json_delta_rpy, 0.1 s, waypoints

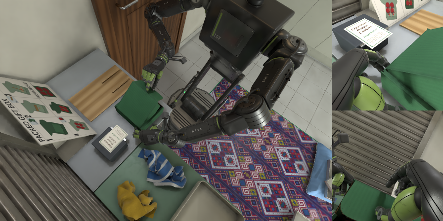R 451 -127 185, 69 35 -64, 66 6 75, 24, tips 15 20 124, 15 75 125, 6 43 74, -10 40 66, -21 39 59. L 577 -27 61, -29 -51 -81, -90 44 4, 76, tips 15 -1 124, 24 -92 125, 6 -92 125, -10 -40 66, -21 -39 60. Base. Camera 732 170 872, -34 -22 -91, -71 69 10

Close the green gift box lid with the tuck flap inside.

{"right": {"position": {"x": 11.4, "y": -1.1, "z": -19.3}, "rotation": {"roll": 1.9, "pitch": -3.6, "yaw": -8.8}, "grip": 0.27, "thumb": {"thumb_x": 0.0, "thumb_y": 0.0, "thumb_z": 0.6}, "index": {"index_x": -0.2, "index_y": 0.1, "index_z": 0.0}, "middle": {"middle_x": -0.1, "middle_y": 0.3, "middle_z": 0.4}, "ring": {"ring_x": -0.1, "ring_y": 0.1, "ring_z": -0.7}, "little": {"little_x": 0.3, "little_y": 0.0, "little_z": 0.1}}, "left": {"position": {"x": -1.0, "y": 0.1, "z": -0.4}, "thumb": {"thumb_x": 0.1, "thumb_y": -0.1, "thumb_z": 0.4}, "index": {"index_x": 0.0, "index_y": -0.1, "index_z": 0.0}, "middle": {"middle_x": 0.2, "middle_y": -0.1, "middle_z": 0.2}, "ring": {"ring_x": 0.0, "ring_y": 0.0, "ring_z": -0.4}, "little": {"little_x": 0.3, "little_y": 0.0, "little_z": 0.1}}, "base": {"forward": 0.1, "left": 0.4, "turn_left": 0.0}}
